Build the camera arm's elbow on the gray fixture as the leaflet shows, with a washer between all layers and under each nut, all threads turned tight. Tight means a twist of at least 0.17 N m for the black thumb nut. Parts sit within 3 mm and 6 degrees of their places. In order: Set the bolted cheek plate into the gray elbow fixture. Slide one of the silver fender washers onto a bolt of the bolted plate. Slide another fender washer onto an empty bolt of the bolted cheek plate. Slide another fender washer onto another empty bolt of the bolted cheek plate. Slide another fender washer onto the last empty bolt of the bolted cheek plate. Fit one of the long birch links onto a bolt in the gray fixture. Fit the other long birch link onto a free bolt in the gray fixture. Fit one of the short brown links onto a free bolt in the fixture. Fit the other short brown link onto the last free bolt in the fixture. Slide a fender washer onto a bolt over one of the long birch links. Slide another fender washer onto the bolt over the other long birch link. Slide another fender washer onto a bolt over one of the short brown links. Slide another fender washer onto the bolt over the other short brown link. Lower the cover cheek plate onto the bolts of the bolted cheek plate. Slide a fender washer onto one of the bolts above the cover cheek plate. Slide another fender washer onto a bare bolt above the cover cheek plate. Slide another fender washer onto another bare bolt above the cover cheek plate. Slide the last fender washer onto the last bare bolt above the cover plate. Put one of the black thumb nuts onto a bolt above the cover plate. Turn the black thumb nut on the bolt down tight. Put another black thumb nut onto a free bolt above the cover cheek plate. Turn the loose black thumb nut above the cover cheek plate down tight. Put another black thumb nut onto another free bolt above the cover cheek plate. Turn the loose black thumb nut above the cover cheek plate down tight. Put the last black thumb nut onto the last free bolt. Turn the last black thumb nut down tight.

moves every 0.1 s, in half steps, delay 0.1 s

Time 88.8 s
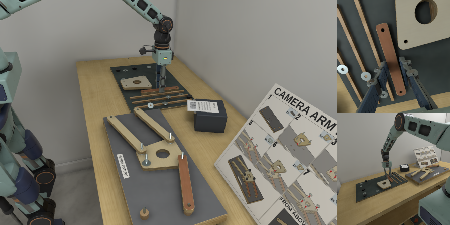C533 R496627502500600500465500594028e430510467

hold
hold
hold
hold
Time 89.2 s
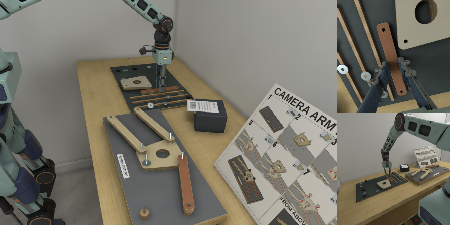C533 R496627502500600500465500594025e430510467

hold
R500480500
R500456498
R500426496
R499408488500498500500
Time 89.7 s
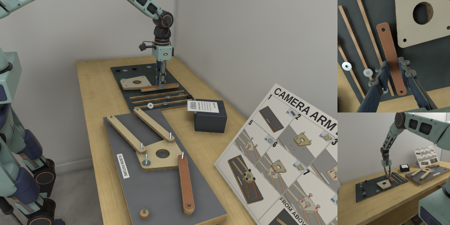C533 R496620502500600500465500594025e429508466

R496416460500490502500
R494440430500482502500
R493470407500478502500
R492490399500476500500
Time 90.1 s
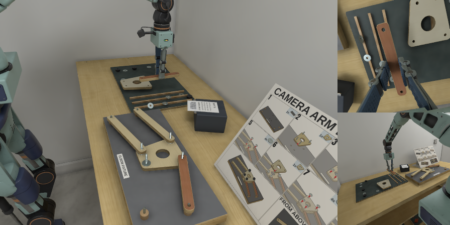C533 R495605491500600500457500590025e425496459

R490500395500474500500
R490500395500474502500
R492500395500474502500
R492500395500474500500
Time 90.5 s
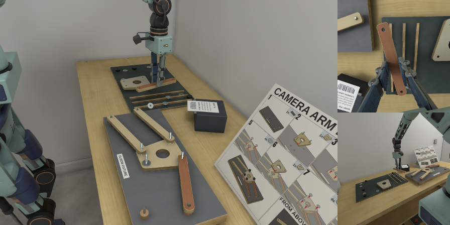C533 R493604468500600500440500580025e423488446

R490500395498474500500
R490500395498474500500
R492500397500476500500
R492500395500474502500
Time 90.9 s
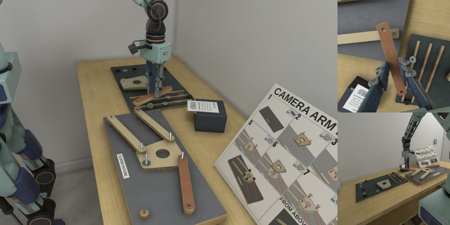C533 R491604446500600500426500567025e421484434

R492500393500474500500
R492500395500474500500
R492500395498474500500
R492500397498474500500
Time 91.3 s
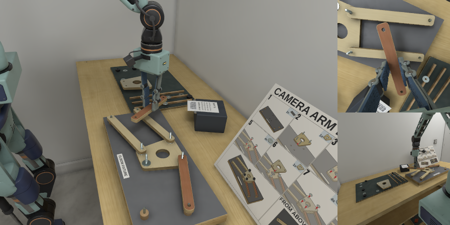C533 R489604423500600500414500551025e419483421

R492500395500474500500
R492500395500476500500
R492500395500476500500
R490500395500474500500
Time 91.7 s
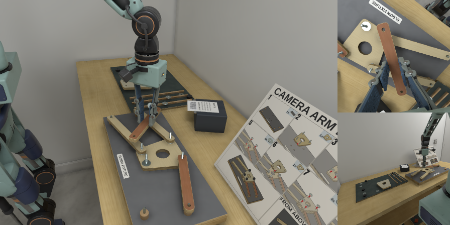C533 R487604400500600500406500534025e416484410

R490500395498474500500
R492500393498474500500
R492500395500474498500
R492502397500474498500
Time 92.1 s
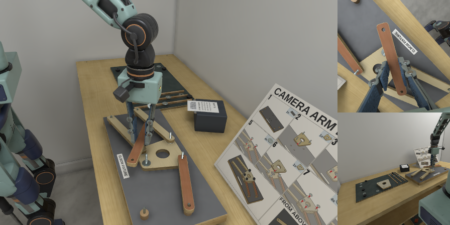C533 R485604377500600500401500515025e414487398

R492500399500476500500
R493502411498478500500
R495508440498484500500
R498512470
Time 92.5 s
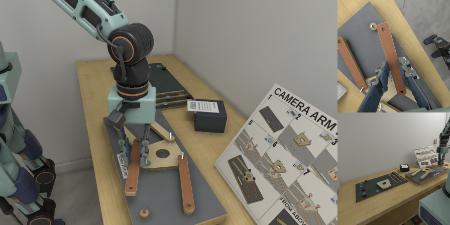C533 R484605357500600500400500497025e412493387

R499510488498498500500
R500504496
hold
hold
R500500500502500500500
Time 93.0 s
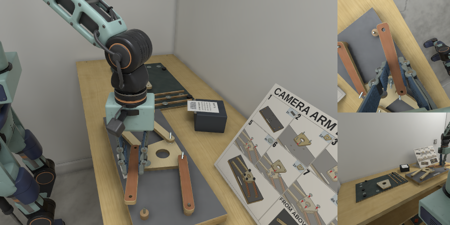C533 R483607354500600499400500495025e413495385

hold
hold
R516504501
R532506500
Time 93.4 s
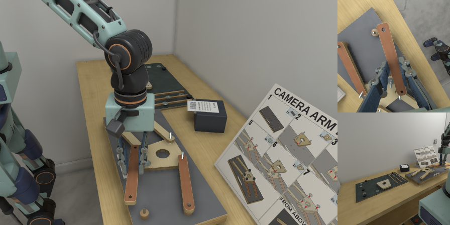C533 R483607354500600500400500495025e412495384

R536508500
R530506498
R518504499
R506506500
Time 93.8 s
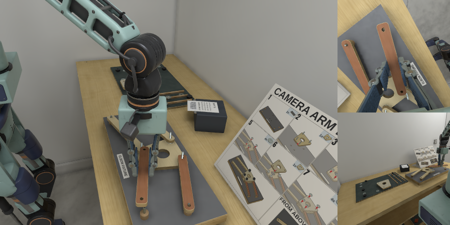C533 R490608354499600500400499495025e417501384

R500508500
R500510500
R500514498
R500518500
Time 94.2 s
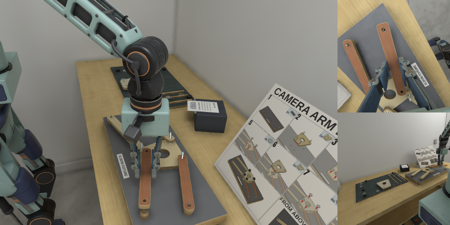C533 R491610354500600500400500495025e418502384

R500518500
R500516500
R500518500
R500522500
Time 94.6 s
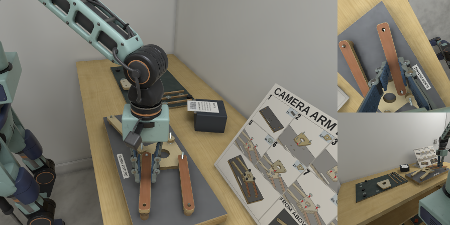C533 R491613354500600500400500495025e419504383

R500520500
R500514500
hold
hold
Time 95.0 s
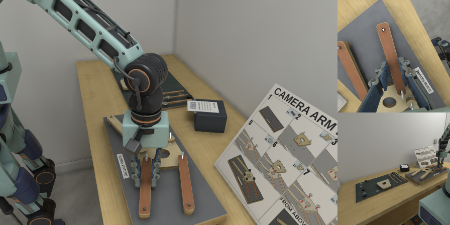C533 R491617354500600500400500495025e420506383

R500502500500498500510
R500502500500498500508
hold
R500500500
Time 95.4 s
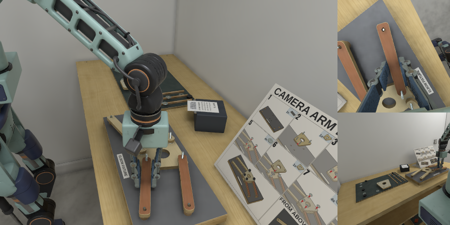C533 R491618354500600499400500494032e420505383

R500496500
R500476500
R500456504e486478499
R502446528498492500500
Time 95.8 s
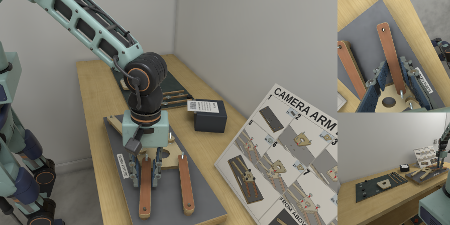C533 R491616354500600500400500494033e419505383

R507450558494482500500
R511470589492474500500
R510490605490468499500
R512500609488466497500
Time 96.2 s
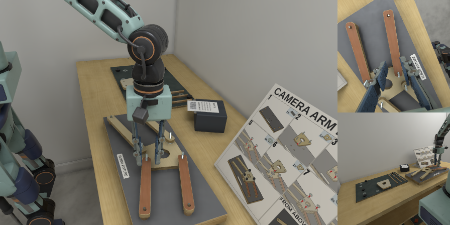C533 R492606365501600496402500483033e417495389

R514500611490466495500
R512500611490466495500
R512500611490466495500
R512498609490468495500
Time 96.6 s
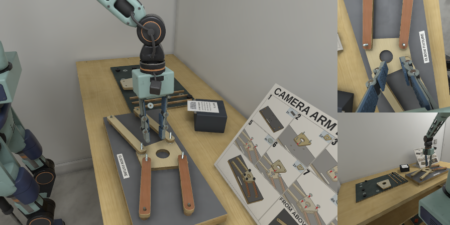C533 R495606389506599488409500458033e418488402

R512500609492468496500
R514500609492466494500
R514500609492466494500
R512498611492466492500
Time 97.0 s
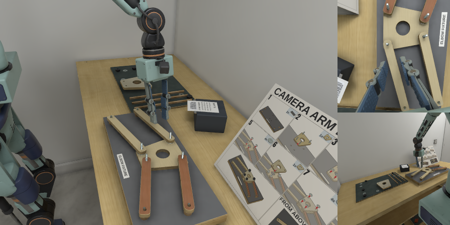C533 R498606413513598484423500437033e419485414

R512500609492468492500
R512500611492466492500
R512500611494466492500
R512500611497466490500
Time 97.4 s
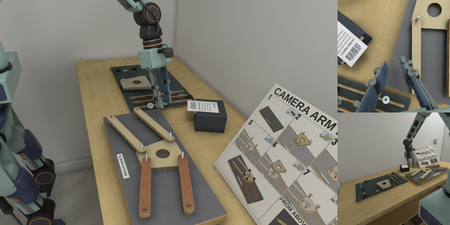C533 R500606437524596482441499419033e420483427

R514500609497468490497
R514500611497466490497
R514500611497466490500
R512504611497466488500
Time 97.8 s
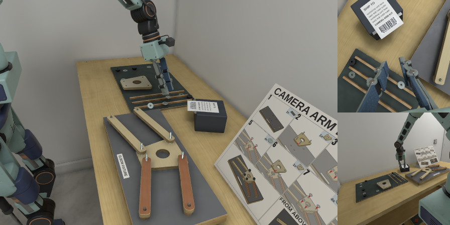C533 R503606461535593486463500407030e421484438

R512514605499468488500
R507544579498476492500
R505568546500486494500
R503566522
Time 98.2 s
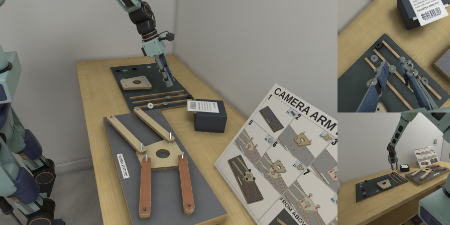C533 R505610483544590493485499401030e423489449

R500542506
R500520498
R500508496500500500500
hold
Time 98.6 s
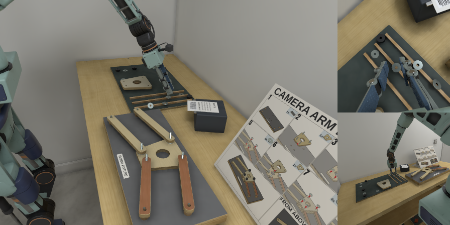C533 R506620486545589495488500401030e426494454

R500500500
hold
hold
R500514500
R500526500
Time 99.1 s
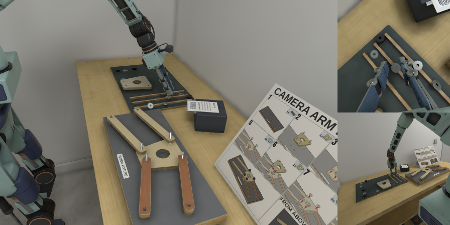C533 R506621486545589495488500401030e426494454

R500528500
R500520500
R500510500
R500504500
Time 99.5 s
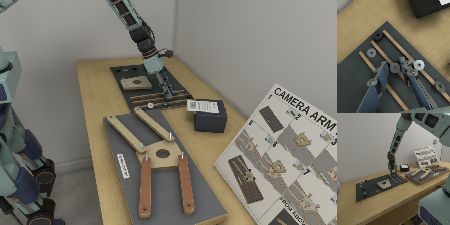C533 R506626486545589495488500401030e427497456

R500502500
R500502500500500500490
hold
hold
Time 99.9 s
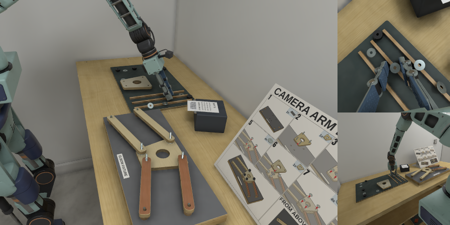C533 R506626486545589495488500401025e427498457

hold
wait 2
R500476500
R500450498
R500422492
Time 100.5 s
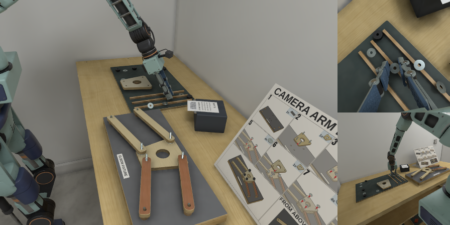C533 R506625486545589495488500401023e427497456

R499410478500504500500
R501426446500510502500
R501454414500516502500
R502482396500520500500e487478453
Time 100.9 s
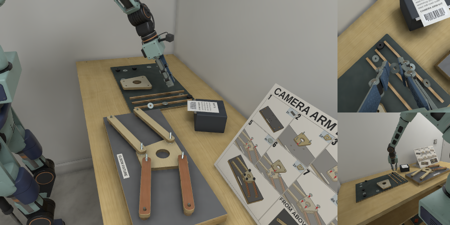C533 R506607480545589493484500401023e421487448

R502494390500522500500e490486459
R502502390500522500500e494490464
R502502390498520500500
R500502390498522500500
